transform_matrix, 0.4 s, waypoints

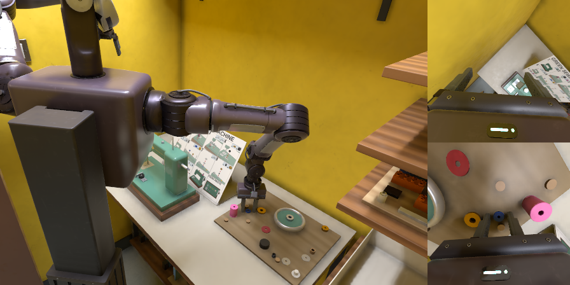R 307 -466 23, 0 0 -100, -13 99 0, 36. L 601 213 554, 39 -1 -92, -1 -100 0, 110. Base. Camera -601 -372 822, 87 7 -48, 11 -99 6
right matrix: -0.991 -0.131 0.004 0.307 -0.131 0.991 0.000 -0.466 -0.004 -0.001 -1.000 0.023; gripper: 0.036
left matrix: 0.922 -0.005 0.388 0.601 -0.003 -1.000 -0.006 0.213 0.388 0.005 -0.922 0.554; gripper: 0.110
base: 0.000 0.000 0.000

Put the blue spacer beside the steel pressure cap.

right matrix: -0.991 -0.131 0.004 0.307 -0.131 0.991 -0.001 -0.465 -0.004 -0.002 -1.000 0.025; gripper: 0.000
left matrix: 0.922 -0.005 0.388 0.601 -0.003 -1.000 -0.006 0.213 0.388 0.004 -0.922 0.554
